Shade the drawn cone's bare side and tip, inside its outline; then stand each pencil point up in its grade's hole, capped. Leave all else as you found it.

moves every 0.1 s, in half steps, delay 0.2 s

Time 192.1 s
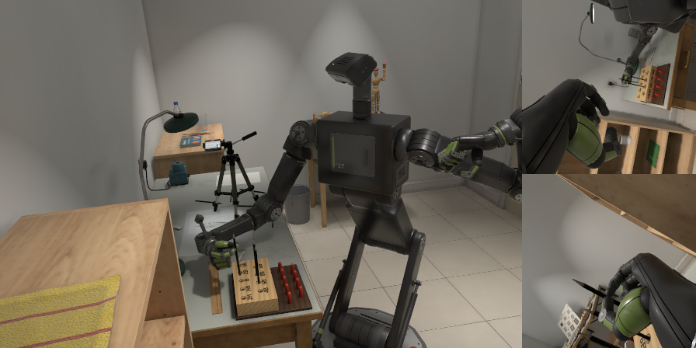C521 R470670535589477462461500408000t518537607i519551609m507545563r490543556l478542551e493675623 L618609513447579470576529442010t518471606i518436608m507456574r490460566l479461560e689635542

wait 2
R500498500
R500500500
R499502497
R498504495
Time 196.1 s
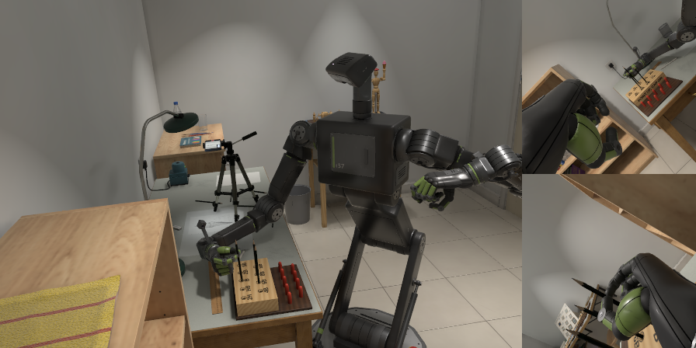C521 R469673533589477462461500408000t519537607i519551609m507545563r490543556l478542551e493674621 L593627509460592503590540485010t518471606i518436608m507456574r490460566l479461560e689623532

L385462509503492479500
L398468509502492483500
L421474508501494489500e424416446
L444480506499496493500e441444465
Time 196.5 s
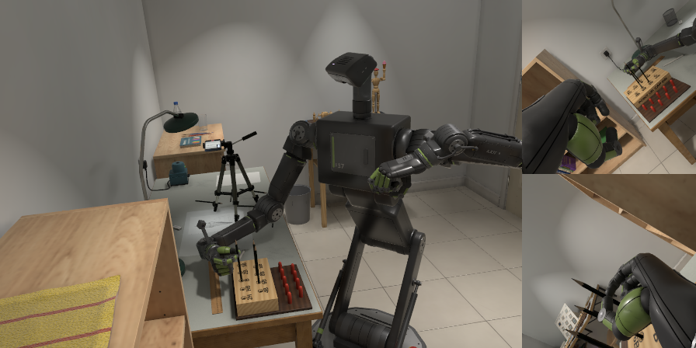C521 R469673533589477462461500408000t519537607i519552609m507545563r490543556l478542551e493674621 L570620511474596505596526491010t518471606i518436608m507456574r490460566l479461560e677600512

L471488504500498496500e467472482
hold
hold
hold
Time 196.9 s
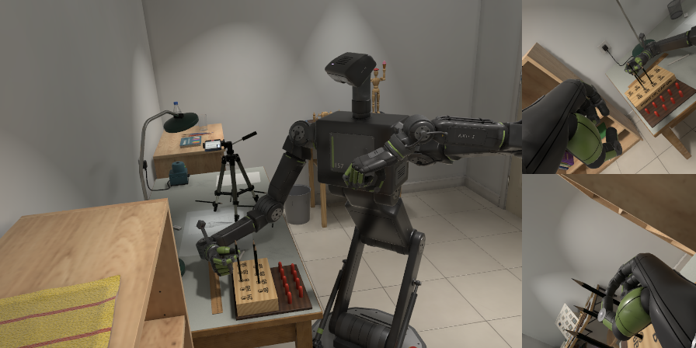C521 R469673534589477462461500408000t519537607i519552609m507545563r490543556l478542551e493674621 L557616512482598505598519494010t518471606i518436608m507456574r490460566l479461560e664586504

hold
hold
L502498501
hold
hold
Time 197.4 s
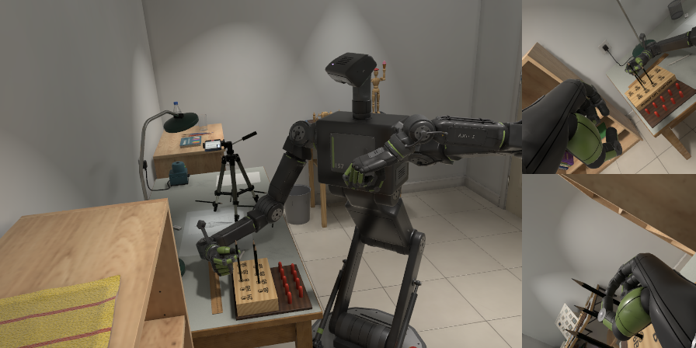C521 R469673534589477462461500408000t519537607i519552609m507545563r490543556l478542551e493674621 L558616512481598505598519494010t518471606i518436608m507456574r490460566l479461560e664587504

hold
R502492501
R501486503
R500490504
R498496508
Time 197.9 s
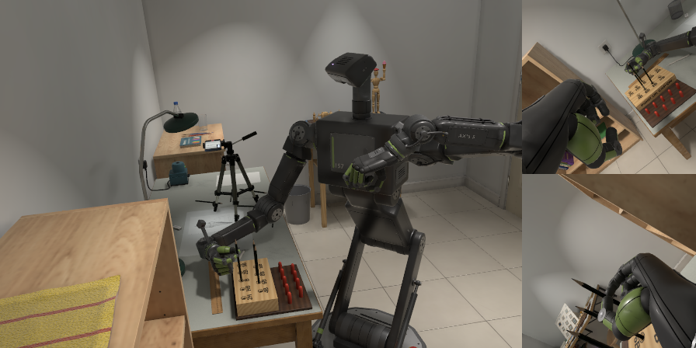C521 R469672533589477462461500408000t519537607i519552609m507545563r490543556l478542551e493674621 L558616512481598505598519494010t518471606i518436608m507456574r490460566l479461560e664587504

hold
hold
hold
hold
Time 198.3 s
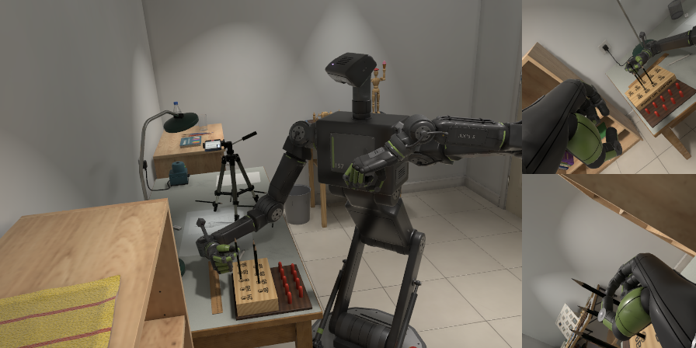C521 R469672534589477462461500408000t519537607i519552609m507545563r490543556l478542551e493674622 L558616512481598505598519494010t518471606i518436608m507456574r490460566l479461560e664587504

hold
R502498501
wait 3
R501500503
R501504503
R500508504
R499508502
R499508502t499512492i503489492
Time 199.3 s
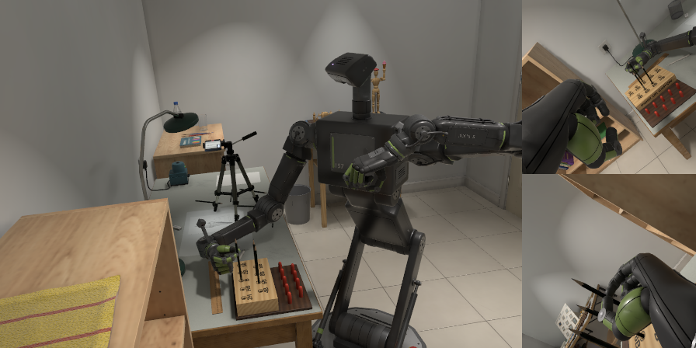C521 R469673534589477462461500408000t519537607i519552609m507545563r490543556l478542551e493674621 L558616512481598505598519494010t518471606i518436608m507456574r490460566l479461560e664587504

R499508502
R501508503
R501508503
R499510502
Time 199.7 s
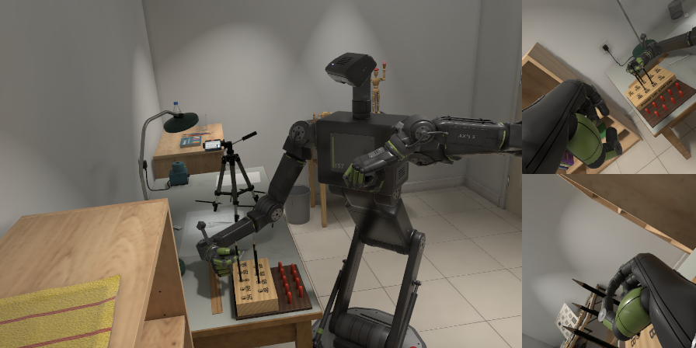C521 R469675534589477462461500408000t518537607i519552609m507545563r490543556l478542551e493674621 L558616512481598505598519494010t518471606i518436608m507456574r490460566l479461560e664587504

R500508500
R502508501
R501508503
R499508502
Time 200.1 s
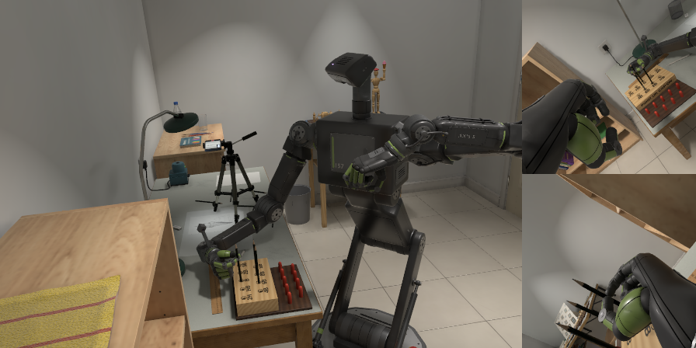C521 R469678534589477462461500408000t518537607i519552609m507545563r490543556l478542551e493674620 L558616512481598505598519494010t518471606i518436608m507456574r490460566l479461560e664587504

R499508502
R501508503
R501510503
R499508502
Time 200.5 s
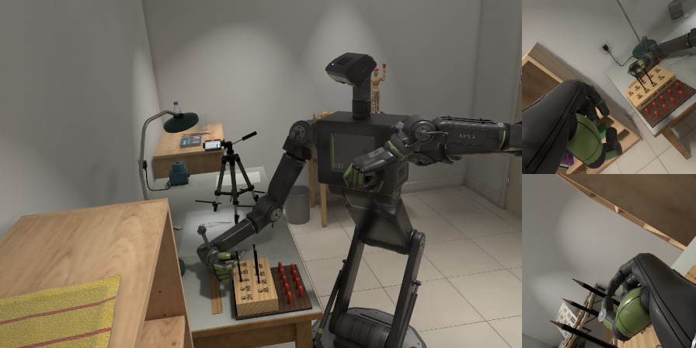C521 R469680534589477462461500408000t518537607i519552608m507545563r490543556l478542551e492673619 L558616512481598505598519494010t518471606i518436608m507456574r490460566l479461560e664587504

R499508502
R501506503
R502502501
hold
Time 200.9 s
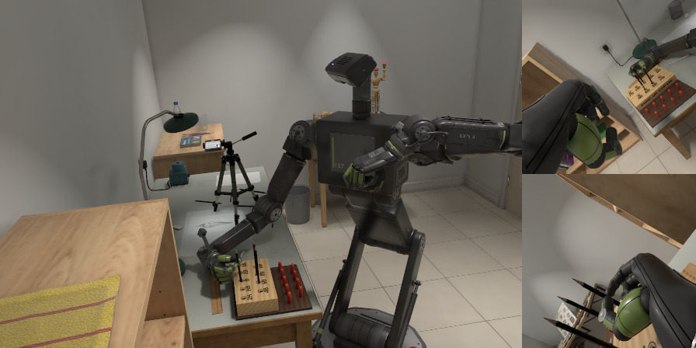C521 R469682534589477462461500408000t518537607i519552608m507545563r490543556l478542551e492673618 L558616512481598505598519494010t518471606i518436608m507456574r490460566l479461560e664587504

hold
hold
L525508481501494503500
L550520460505488504500
L572536448508482506500
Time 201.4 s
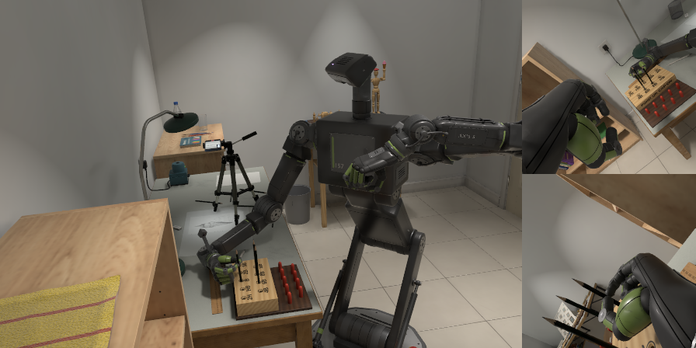C521 R469682534589477462461500408000t518537607i519551608m507545563r490543556l478542551e492673618 L558616512481598505598519494010t518471606i518436608m507456574r490460566l479461560e664587504

L583550442511480510500
L589564449514480511500
L585576466518482513500
L566592492524486520500
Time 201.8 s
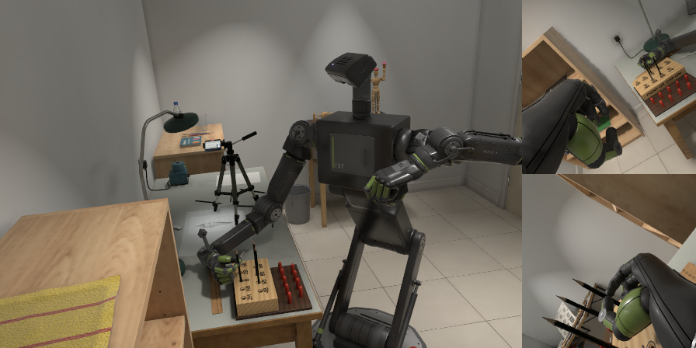C521 R469682534589477462461500408000t518537607i519551608m507545563r490543556l478542551e492673618 L574626499474596509596525509010t518471606i518436608m507456574r490460566l479461560e681607517

L538596514529492527500
L483568536531506533500
L429530550526520533500
L410494548518528522500
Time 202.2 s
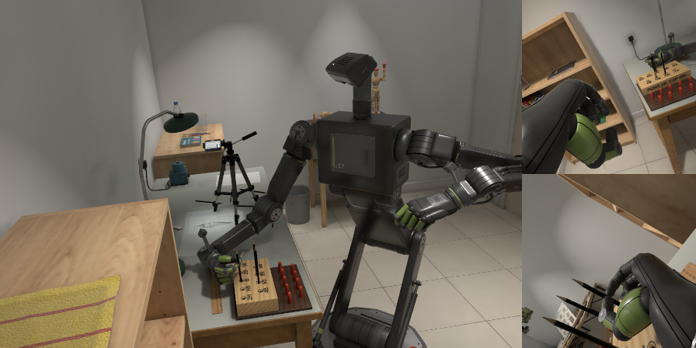C521 R469682534590477462461500408000t518537607i519552608m507545563r490543556l478542551e492673618 L585645499456586525589538524010t518471606i518436608m507456574r490460566l479461560e688622531

L416468542510528511500
L416450531496526498500e423362401
L406438519479524483500e402356408
L412428504467514471500e400372436
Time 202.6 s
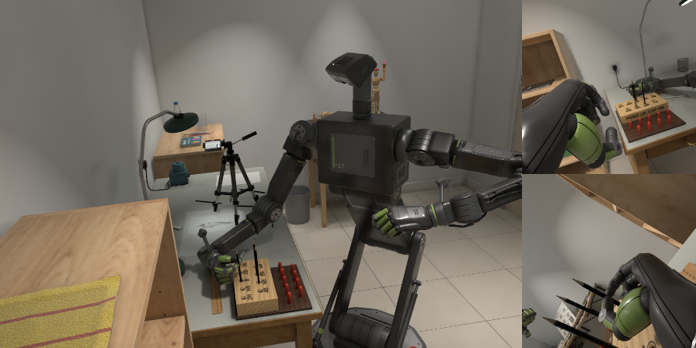C521 R469682534589477462461500408000t518537607i519551608m507545563r490543556l478542551e492673618 L567643509452576544587548511010t518471606i518436608m507456574r490460566l479461560e677602512

L437422479459494465500e421372480
L472420457457478468500e450370520
L496426449463468476500e474384545
L510438452472468484500e486408551
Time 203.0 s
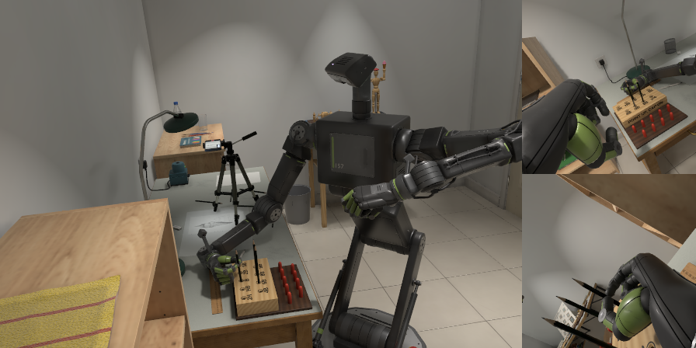C521 R469682534589477462461500408000t518537607i519551608m507545563r490543556l478542551e492673618 L552630508471591529595531497010t518471606i518436608m507456574r490460566l479461560e661581504

L515452460482474491500
L510468474488482497500
L505486489495492497500
hold
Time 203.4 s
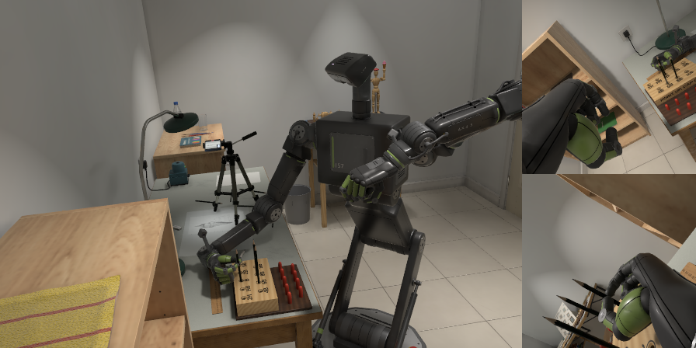C521 R469682534589477462461500408000t518537607i519551608m507545563r490543556l478542551e492673618 L553617496480598504597520512010t518471606i518436608m507456574r490460566l479461560e658561513

hold
hold
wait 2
L500500504
hold
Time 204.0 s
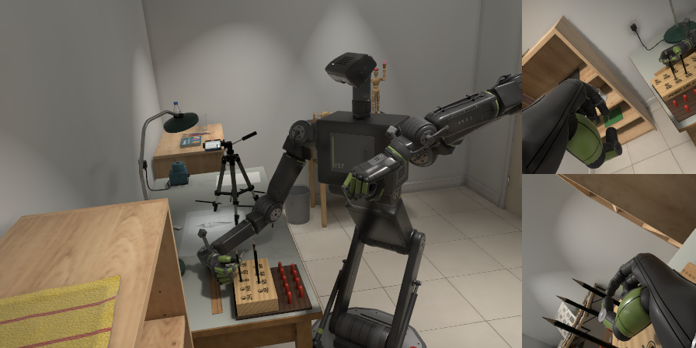C521 R469682534589477462461500408000t518537607i519551608m507545563r490543556l478542551e492673618 L553616495481598501597519515010t518471606i518436608m507456574r490460566l479461560e658559515

hold
hold
L528488498497498501500
L558476495495496502500
L585468499496498503500
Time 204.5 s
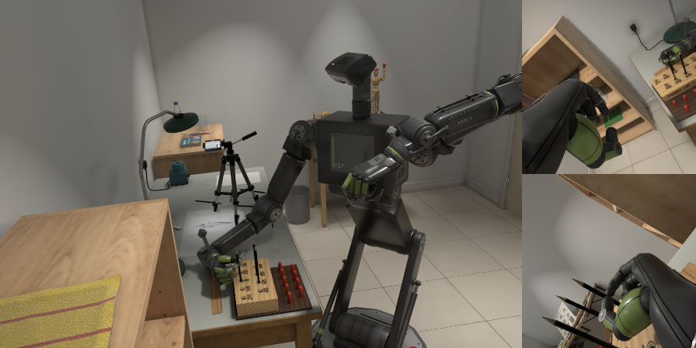C521 R469682534589477462461500408000t518537607i519551608m507545563r490543556l478542551e492673618 L553616495481598501597519515010t518471606i518436608m507456574r490460566l479461560e657558515

L594468503498502504500
L573480504496506505500
L545492504494510504500
L532496502493512501500
